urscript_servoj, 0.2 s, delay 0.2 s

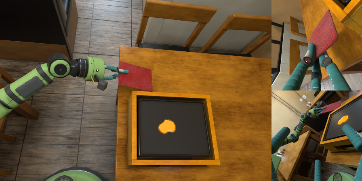R joints 23 36 5 94 -64 82 -43, 495 -191 257, 22 97 -7, 93 -23 -29, 102. L joints 20 45 -11 91 87 -44 107, 618 275 141, 75 -56 -36, -66 -57 -49, 9. Torso joints 667. Camera 356 87 773, 36 16 -92, 70 -70 15
servoj([0.3935, 0.6206, 0.0800, 1.6450, -1.1147, 1.4322, -0.7529]) # right
rq_move(0) # right
servoj([0.3549, 0.7895, -0.1958, 1.5871, 1.5128, -0.7641, 1.8704]) # left
rq_move(233) # left
set_torso([0.667])

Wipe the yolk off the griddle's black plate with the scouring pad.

servoj([0.3941, 0.6203, 0.0788, 1.6450, -1.1162, 1.4313, -0.7524]) # right
servoj([0.3593, 0.7315, -0.2667, 1.9334, 1.0604, -0.7525, 2.4022]) # left
rq_move(244) # left
